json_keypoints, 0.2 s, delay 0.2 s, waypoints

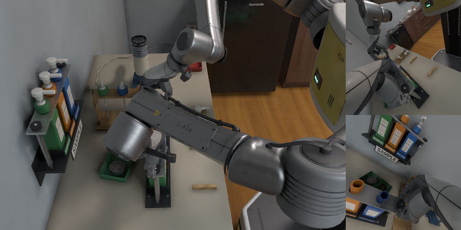R 621 -22 959, -1 0 -100, 98 -21 -1, 25, tips 15 29 134, 26 70 135, 6 71 136, -11 47 60. L 620 232 958, 0 2 -100, 24 97 2, 26, tips 15 -30 134, 27 -72 135, 7 -72 135, -11 -47 60. Base. Camera 575 807 1638, 0 -75 -66, -100 2 -2
{"right": {"points": [622.0, -21.2, 1078.8, 598.6, -16.9, 959.0, 642.5, -26.5, 958.6], "thumb": [15.1, 29.5, 133.9], "index": [26.2, 70.2, 135.0], "middle": [6.4, 70.9, 135.8], "ring": [-10.9, 46.9, 60.3]}, "left": {"points": [620.4, 230.0, 1077.6, 625.6, 254.5, 958.0, 614.7, 210.1, 957.2], "thumb": [15.2, -29.9, 133.5], "index": [26.6, -71.6, 135.5], "middle": [6.9, -72.2, 135.3], "ring": [-11.1, -47.1, 60.2]}, "base": [0.0, 0.0, 0.000]}

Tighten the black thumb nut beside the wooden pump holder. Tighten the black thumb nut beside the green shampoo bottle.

{"right": {"points": [621.7, -23.7, 1078.5, 599.7, -36.5, 958.7, 641.0, -10.7, 958.3], "thumb": [15.3, 27.7, 134.0], "index": [26.2, 73.2, 134.9], "middle": [6.4, 73.9, 135.8], "ring": [-10.8, 43.3, 68.3]}, "left": {"points": [620.8, 229.7, 1079.5, 607.8, 251.4, 959.8, 632.6, 210.7, 959.2], "thumb": [15.6, -29.1, 133.5], "index": [25.6, -72.8, 135.4], "middle": [6.9, -72.4, 135.5], "ring": [-11.1, -44.1, 67.2]}, "base": [-0.1, -0.3, 0.000]}
